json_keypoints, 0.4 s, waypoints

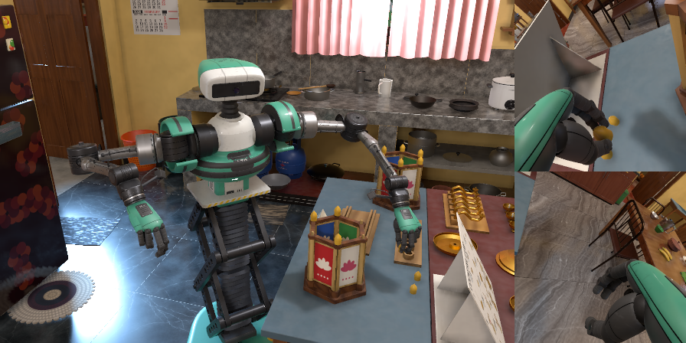R 397 -400 331, 0 0 -100, 96 26 0, 34, tips 15 22 124, 24 71 125, 6 71 125, -10 40 66, -21 39 60. L 502 420 142, 0 0 -100, -97 25 0, 16, tips 14 -32 125, 22 -62 126, 4 -64 127, -10 -40 66, -21 -39 59. Base. Camera 1491 -624 1031, -82 41 -40, 45 89 -2
{"right": {"points": [397.1, -400.0, 451.0, 370.6, -407.4, 331.1, 422.7, -393.3, 330.9], "thumb": [15.4, 22.2, 124.1], "index": [23.6, 70.9, 125.3], "middle": [6.2, 71.5, 125.4], "ring": [-9.9, 40.1, 66.2], "little": [-21.2, 39.1, 59.8]}, "left": {"points": [501.4, 420.4, 261.5, 484.5, 424.7, 141.5, 519.0, 415.8, 141.6], "thumb": [13.7, -32.4, 125.3], "index": [21.7, -62.4, 126.2], "middle": [4.2, -63.6, 127.1], "ring": [-9.7, -40.3, 65.7], "little": [-20.7, -38.9, 59.4]}, "base": [0.0, 0.0, 0.000]}

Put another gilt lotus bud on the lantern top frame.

{"right": {"points": [397.1, -400.0, 451.0, 370.0, -407.6, 331.1, 423.3, -393.1, 330.9], "thumb": [15.4, 22.1, 124.1], "index": [23.6, 70.8, 125.3], "ring": [-9.9, 40.0, 66.4], "little": [-20.5, 39.0, 59.2]}, "left": {"points": [490.6, 314.2, 362.0, 483.2, 315.8, 241.8, 504.1, 312.5, 242.3], "thumb": [15.3, -46.4, 121.3], "index": [21.0, -55.9, 124.7], "middle": [4.5, -58.9, 125.6], "ring": [-9.7, -40.1, 65.2], "little": [-21.1, -38.8, 59.6]}}
